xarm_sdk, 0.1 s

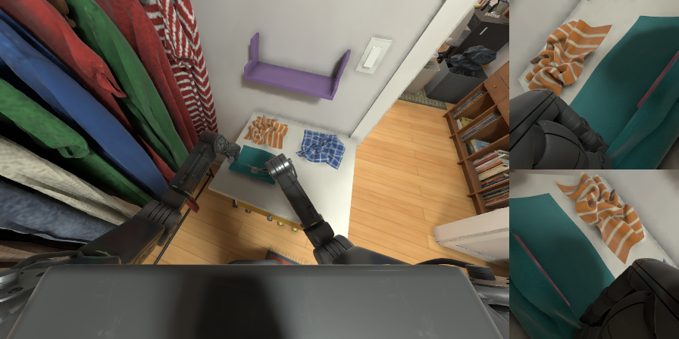R 508 -57 870, -5 0 -100, 99 -15 -5, 0, tips 13 29 105, 16 41 105, 3 39 106, -11 38 103, -24 40 92. L 573 108 871, -8 6 -100, -80 59 10, 0, tips 12 -33 106, 17 -43 106, 4 -42 106, -10 -38 103, -23 -40 92. Base. Head 0 57. Camera 123 28 1497, 54 -2 -84, 0 -100 2
right.set_servo_cartesian([508.3, -56.8, 870.0, -177.3, 0.1, 81.7])
right.set_gripper_position(0)
right.move_thumb(12.6, 29.4, 105.2)
right.move_index(16.0, 41.3, 105.1)
right.move_middle(3.4, 38.8, 105.9)
right.move_ring(-10.8, 37.9, 102.5)
right.move_little(-23.6, 39.7, 92.1)
left.set_servo_cartesian([573.1, 108.4, 871.2, 174.4, 0.1, -126.1])
left.set_gripper_position(0)
left.move_thumb(11.6, -32.6, 105.6)
left.move_index(17.0, -43.0, 105.7)
left.move_middle(3.7, -42.3, 106.1)
left.move_ring(-10.4, -37.9, 102.6)
left.move_little(-22.8, -39.5, 92.1)
base.move(0.0, 0.0, 0.0)
head.move(0.1, 57.3)

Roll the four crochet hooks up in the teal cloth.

right.set_servo_cartesian([510.6, -58.7, 869.1, -176.5, -0.1, 81.7])
right.move_thumb(14.0, 45.7, 99.8)
right.move_index(16.3, 31.9, 101.1)
right.move_middle(3.9, 34.2, 103.6)
right.move_ring(-10.8, 37.8, 102.5)
right.move_little(-23.2, 40.5, 92.1)
left.set_servo_cartesian([575.9, 108.5, 870.5, 173.4, 0.2, -126.1])
left.move_thumb(14.0, -49.5, 99.9)
left.move_index(16.4, -33.5, 102.6)
left.move_middle(3.8, -37.4, 104.2)
left.move_ring(-10.4, -37.9, 102.5)
left.move_little(-22.7, -39.5, 92.1)
base.move(-0.2, 0.3, 0.0)
